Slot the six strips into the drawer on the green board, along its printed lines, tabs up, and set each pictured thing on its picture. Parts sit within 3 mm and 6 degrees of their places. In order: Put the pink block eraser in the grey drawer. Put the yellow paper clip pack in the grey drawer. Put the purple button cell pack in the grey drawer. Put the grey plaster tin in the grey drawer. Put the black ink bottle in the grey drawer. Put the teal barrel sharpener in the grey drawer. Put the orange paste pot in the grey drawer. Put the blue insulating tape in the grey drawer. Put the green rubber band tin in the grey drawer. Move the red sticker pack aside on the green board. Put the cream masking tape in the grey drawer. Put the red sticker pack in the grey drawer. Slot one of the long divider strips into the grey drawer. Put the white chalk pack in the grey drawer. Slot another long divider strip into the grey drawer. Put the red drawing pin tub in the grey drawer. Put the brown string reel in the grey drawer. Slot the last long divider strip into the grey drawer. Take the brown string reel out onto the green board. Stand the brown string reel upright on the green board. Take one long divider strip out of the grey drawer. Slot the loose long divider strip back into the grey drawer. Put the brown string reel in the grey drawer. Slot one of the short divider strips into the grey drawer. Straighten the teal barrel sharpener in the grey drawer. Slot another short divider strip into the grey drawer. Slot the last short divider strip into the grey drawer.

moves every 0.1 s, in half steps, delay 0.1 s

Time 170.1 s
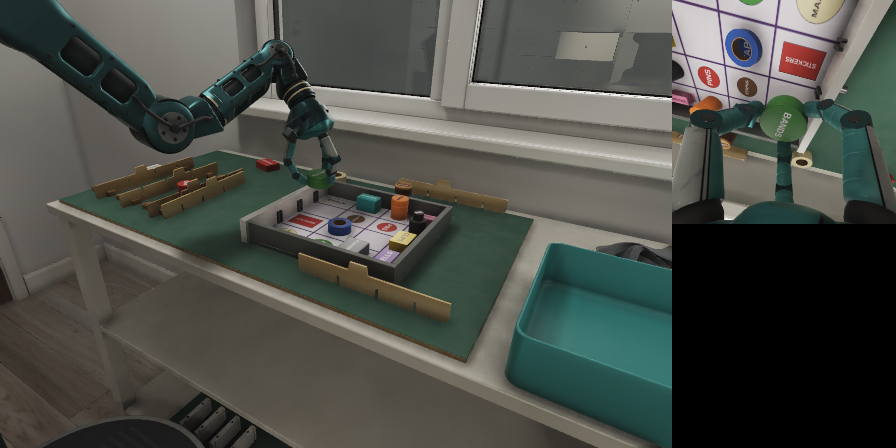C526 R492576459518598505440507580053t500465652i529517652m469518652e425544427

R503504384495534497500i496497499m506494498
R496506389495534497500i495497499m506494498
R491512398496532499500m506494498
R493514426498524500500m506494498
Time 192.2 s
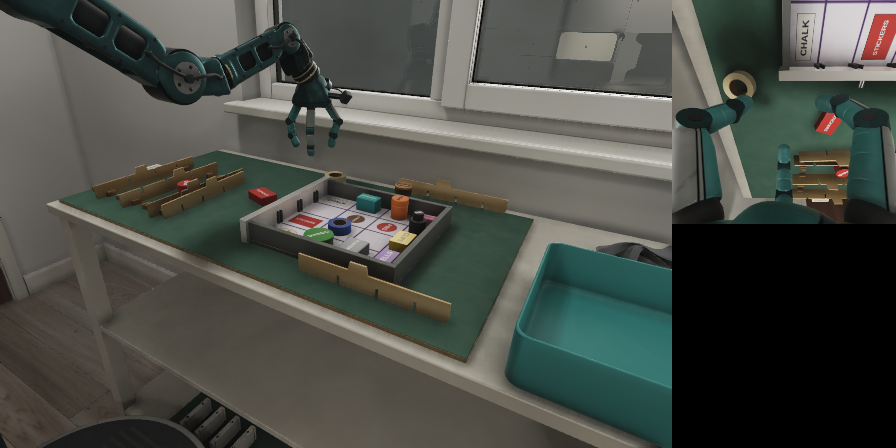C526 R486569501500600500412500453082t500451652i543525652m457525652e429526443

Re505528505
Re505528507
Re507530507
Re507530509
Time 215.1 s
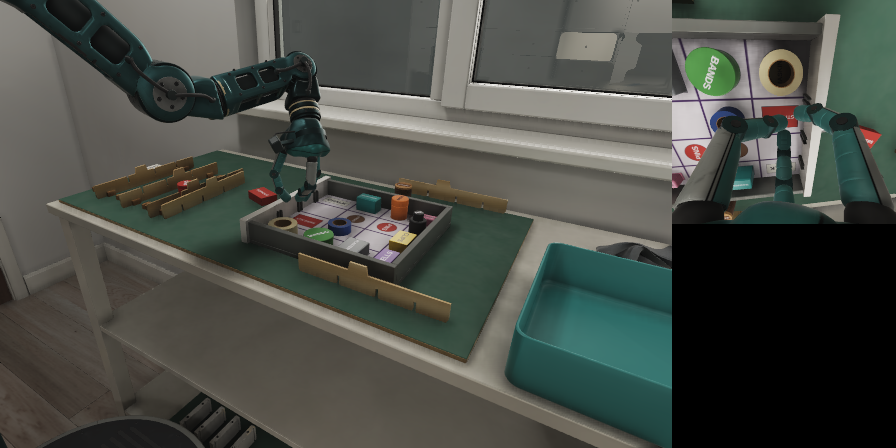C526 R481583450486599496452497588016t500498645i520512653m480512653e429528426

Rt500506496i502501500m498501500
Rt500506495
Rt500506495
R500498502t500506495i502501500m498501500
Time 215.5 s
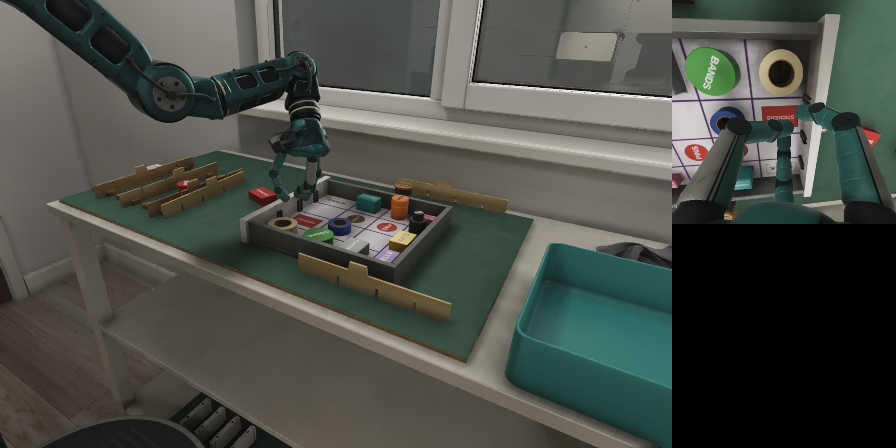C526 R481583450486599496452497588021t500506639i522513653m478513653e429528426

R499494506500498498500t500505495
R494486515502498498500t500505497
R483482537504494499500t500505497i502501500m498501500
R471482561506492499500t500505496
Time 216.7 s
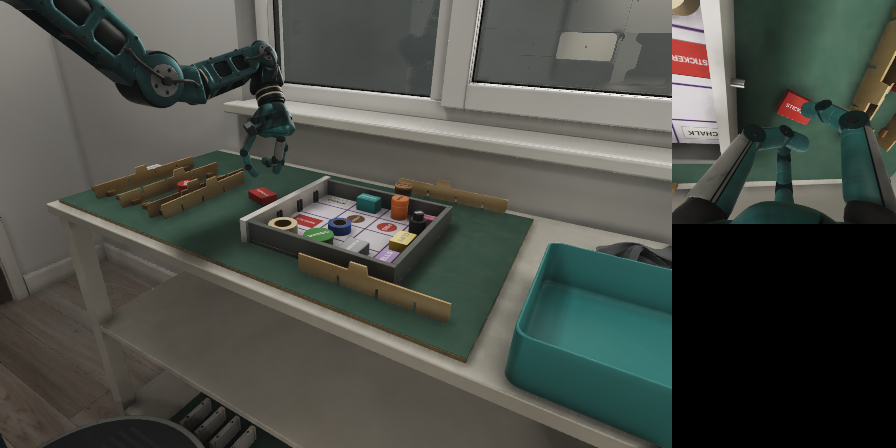C526 R459581484488599505437489577042t500522625i529517652m471517652e418525440

R491506509i503502501m497502501
R498502502i503502500m497502500
Rt500501498i503502500m497502500
Ri503502500m497502500
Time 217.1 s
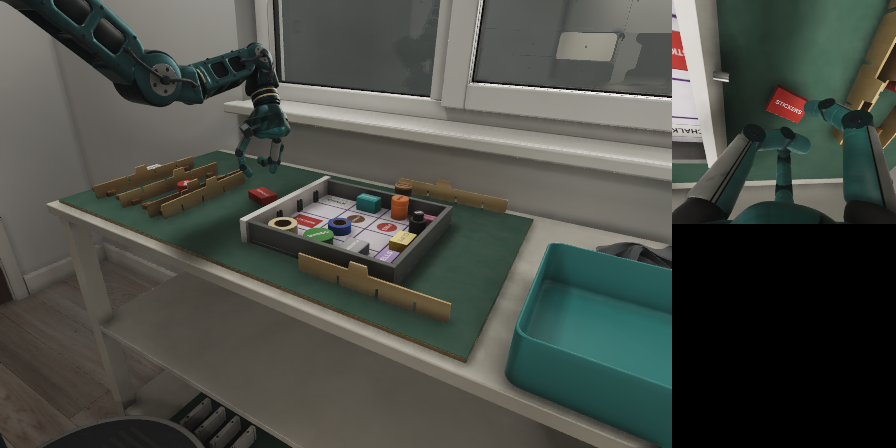C526 R459582485488599505437488577048t500523623i532518652m468518652e418525441

Rt500502497i503502500m497502500
R500508500t500502497
R500516498t500502497
R498530498t500501497
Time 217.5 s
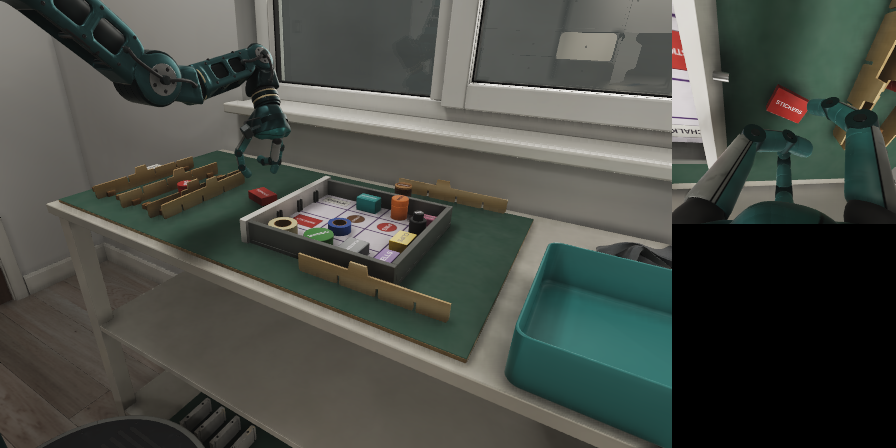C526 R459583485488599505437488577053t500525620i535520652m465520652e418525441

R498540498t500501497
R498544500t500501497
R500542500
R500536500
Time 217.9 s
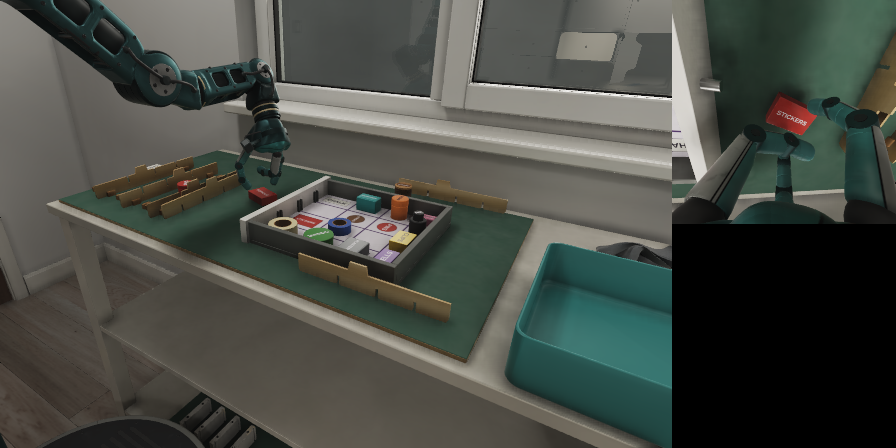C526 R458592485487599505437488577055t500527616i535520652m465520652e418525441

R500528500t500500498
R500518500
R500510500
R500506500t500500501
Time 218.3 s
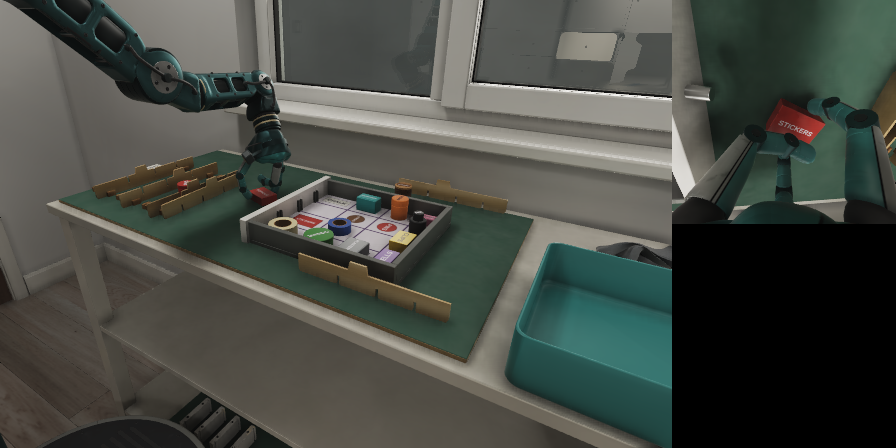C526 R458596485488599505437488577055t500527614i535520652m465520652e418524442

hold
hold
hold
Rt500500499i496498501m504498501
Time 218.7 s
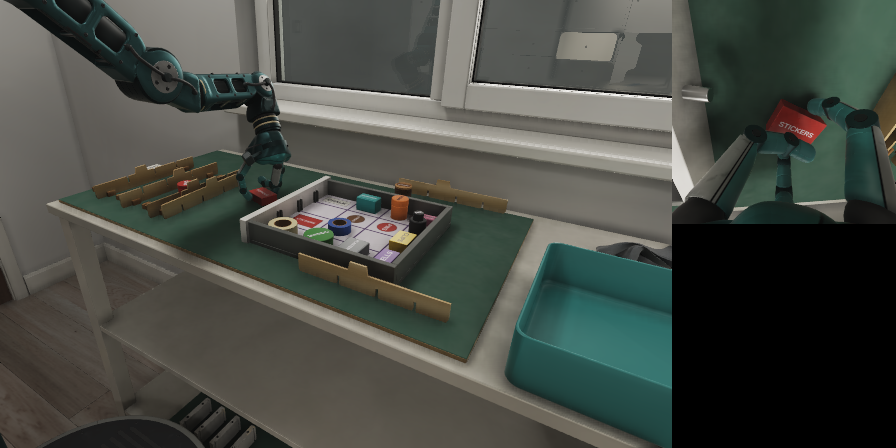C526 R458597485488599505437488577055t500527615i535520652m465520652e418524442

hold
Ri496498501
Rt500500501i495497500m505497500
Ri495497499m505497499
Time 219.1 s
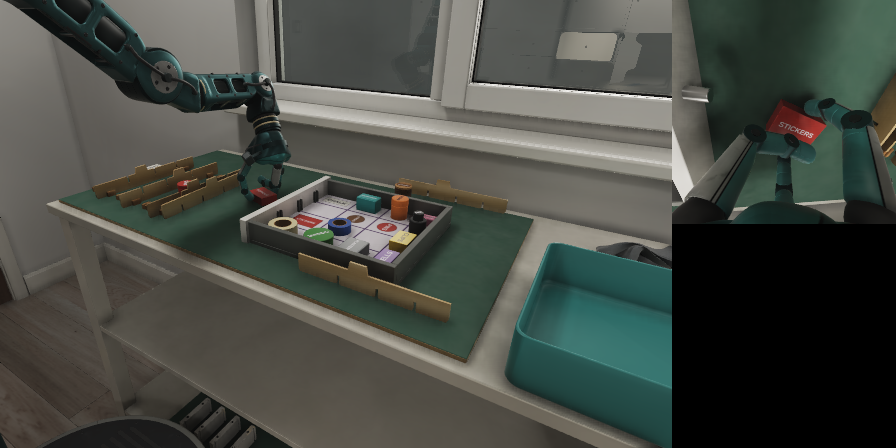C526 R458597485488599505437488577048t500527615i530517653m469518653e418524442

Ri495497499m505497499
Ri494497499m505497499
Rt500500498
Ri494497499
Rt500500499i494496498m505497499
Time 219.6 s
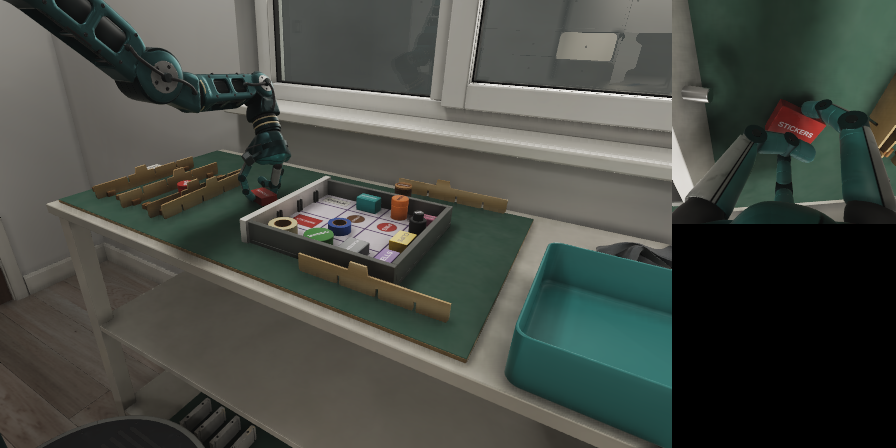C526 R458597484488599505437488577045t500527614i528516653m471517653e418524442

Rt500500501i493496498m506497499
Rt500500502
hold
R500496500
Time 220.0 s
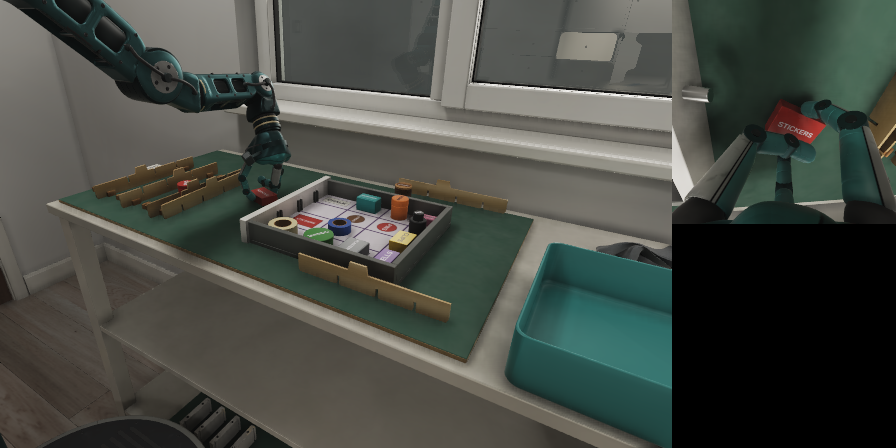C526 R458597484488599505437488577045t500527616i528516653m471517654e418524442

R500488500
R500474500498500500500
R500458502
R500436502
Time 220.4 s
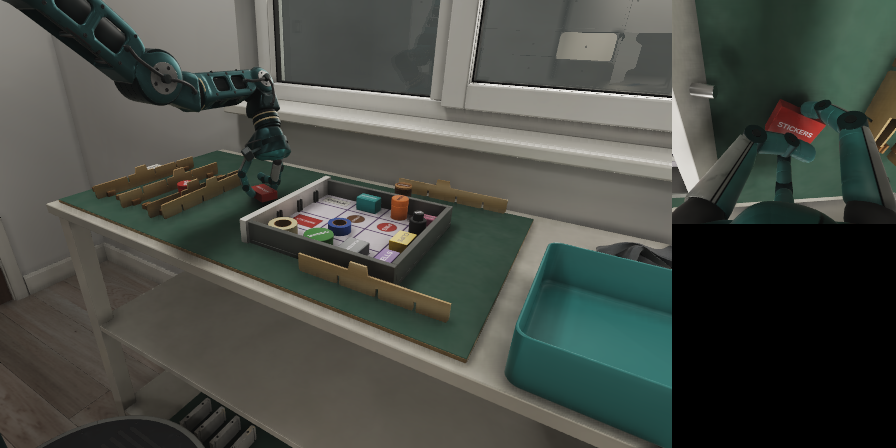C526 R458592485488599504437489577045t500527616i527516653m471517654e418524441

R505424495
R530436473500492500500
R559458449500482500500
R577482432500478500500
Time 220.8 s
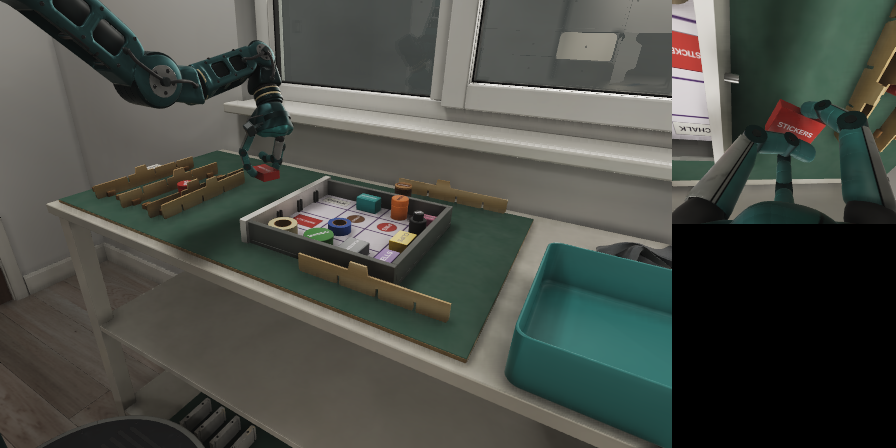C526 R464579480488599504433489574045t500527616i527516653m471517654e420526438

R578494426500476500500
R573500422500476500500
R567500421500478498500
R559506422500480498500
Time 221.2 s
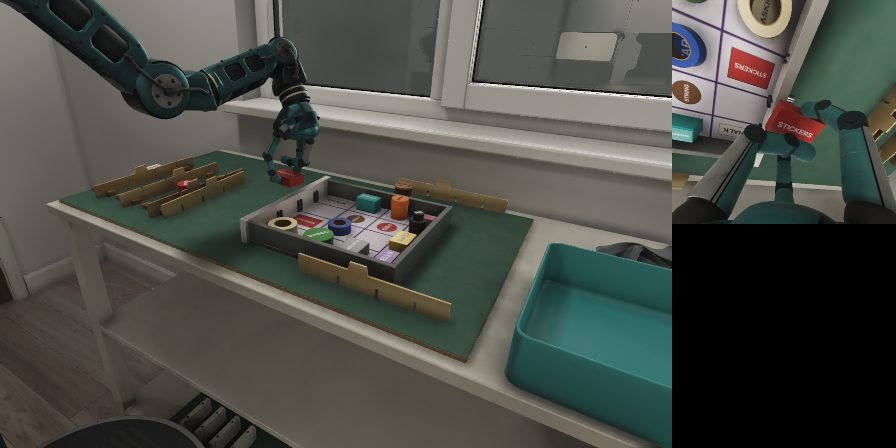C526 R479578464487599502422489562045t500527616i527516653m471517654e425528429

R550512428500480500500
R534516446500486500500
R520514471500492500500
R509506491
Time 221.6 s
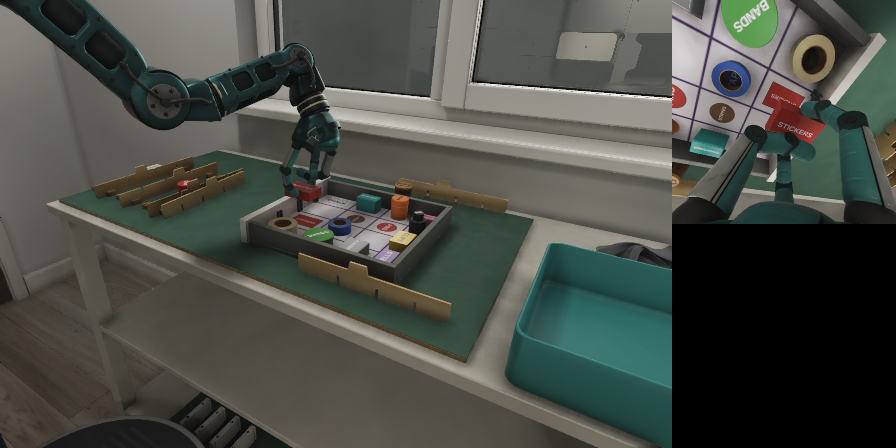C526 R487581453486599501416488553045t500527616i527516653m471517654e428530423

R502502498
R500500500500500498500
hold
hold
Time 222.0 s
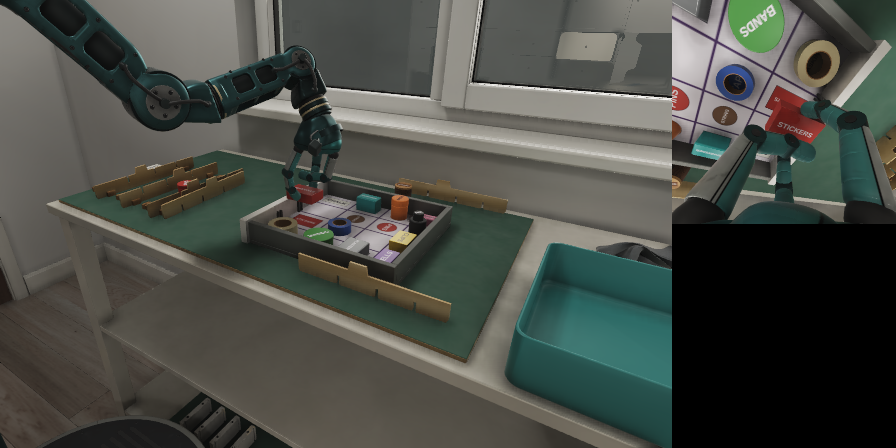C526 R488582452487599500416489553045t500527616i527516653m471517654e427531423

R500508500
R500520500
R500538498
R500550498502500500500
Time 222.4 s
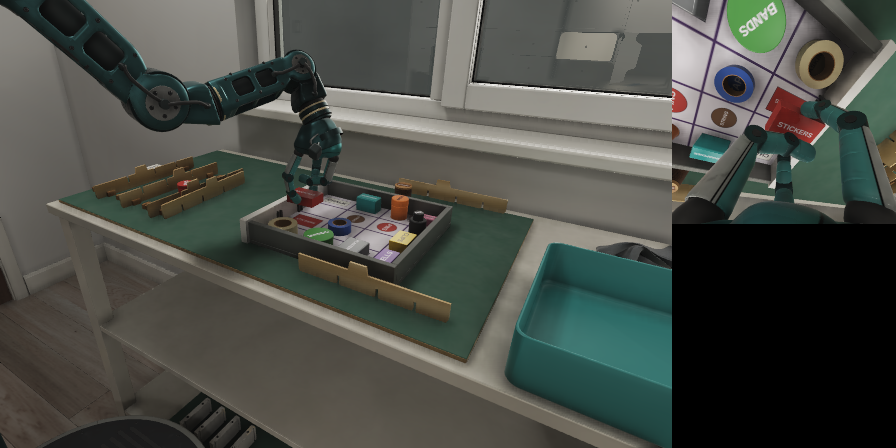C526 R488585452487599500416489553045t500527616i527516653m471517654e427531422

R500548498
R500538498
R502526500500500498500
R500516500
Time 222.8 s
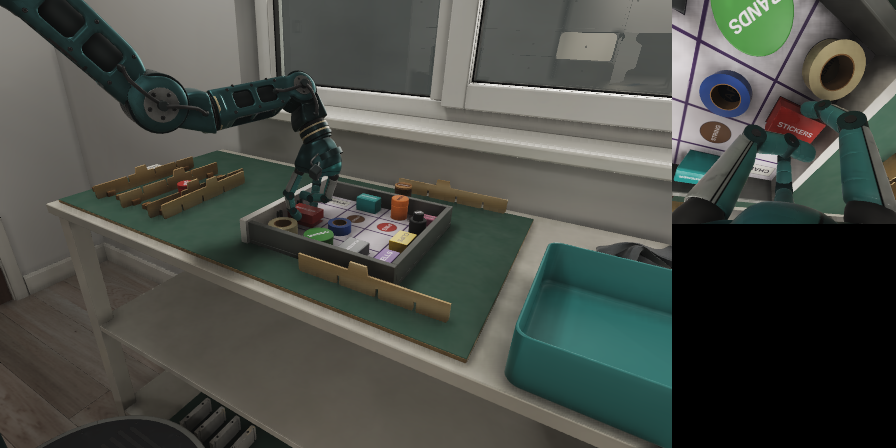C526 R488594452487599501416489553045t500527616i527516653m471517654e427531422

hold
hold
hold
R500502500i504503500m495503500
hold
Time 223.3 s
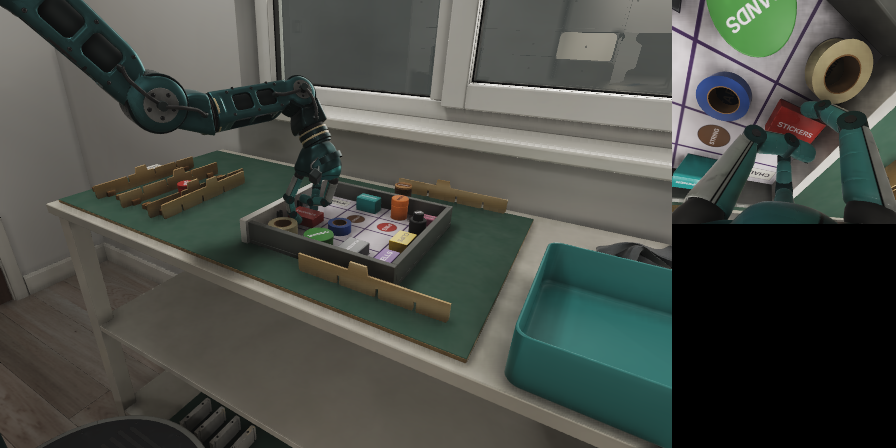C526 R488595452488599501416489553046t500527616i528516653m470517654e427531422

hold
Ri505503500
Rt500500499m501500500
Ri502501500
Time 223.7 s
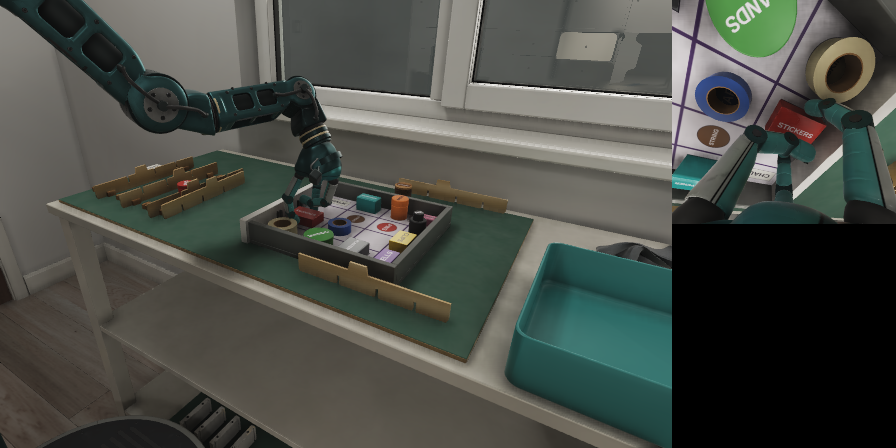C526 R488595452488599501416489553053t500527615i533519653m466520654e427531422

hold
Ri499499500
Rt500500501
hold
Rm500500499
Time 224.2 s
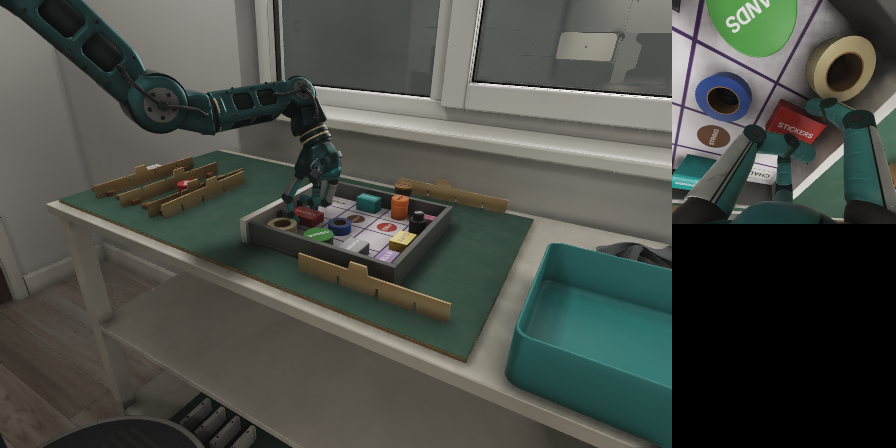C526 R488595452488599501416489553052t500527616i533519653m467519654e427531422

Rt500500499
Ri501500499
R500494500
R500488500t500500501
R500478500m499500500
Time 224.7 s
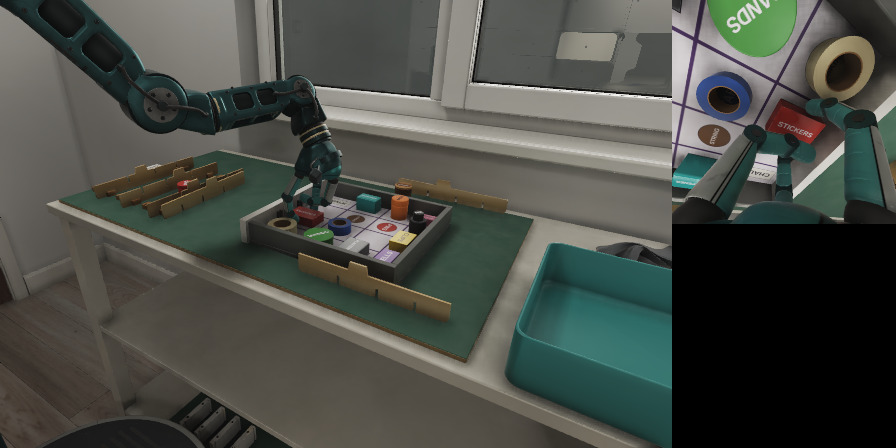C526 R488594452488599501416489553052t500527615i533519652m467519653e427531422

R500470500
R500458500
R500450500t500500499
R500456500
